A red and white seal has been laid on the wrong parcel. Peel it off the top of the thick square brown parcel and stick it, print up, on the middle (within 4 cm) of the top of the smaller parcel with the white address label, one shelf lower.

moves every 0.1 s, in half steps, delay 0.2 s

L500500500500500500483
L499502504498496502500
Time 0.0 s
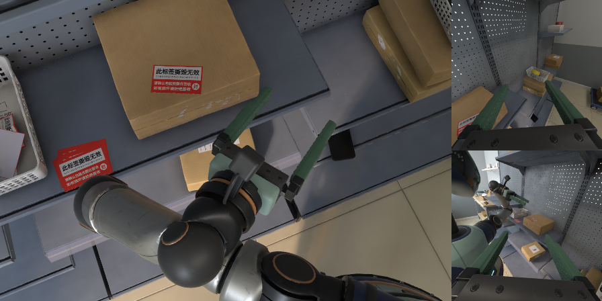C572 R604642282408521534534501594080e680697254 L521644311554531578583495445080e451681290

L500504508495488503500
L499506514491478502500
L498510518489472504500
L496512520488470506500
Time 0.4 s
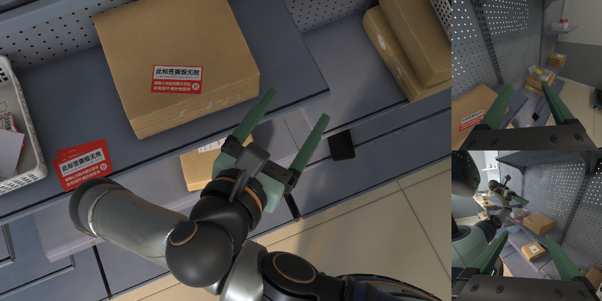C572 R604642283408521534534501594080e680697254 L521644312550533580585495448063e450679288

L493514521489468504500
L493514521487466501500
L491514521489466502500
L491518521491466502500
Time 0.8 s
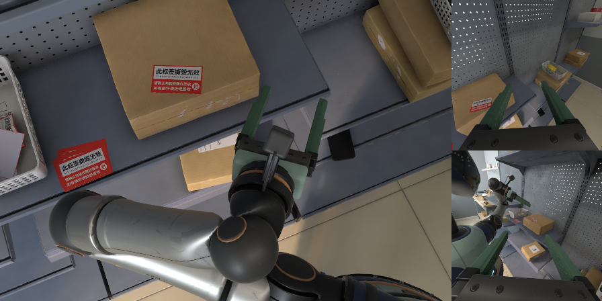C572 R604642282408521534534501594080e680697254 L520647317527543586596493473063e448666280

L489520520491466502500
L487520520491466502500
L485522519491466502500
L483524519494466501500
